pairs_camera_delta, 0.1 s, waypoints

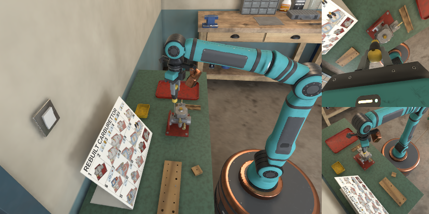R 70 -81 962, 5 75 66, 55 -57 61, 31. Camera 871, -4 -75 -66

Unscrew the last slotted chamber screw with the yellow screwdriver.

position x=+0 y=+0 z=+0 rotation rx=+1.2 ry=+21.0 rz=+18.6 grip=-9
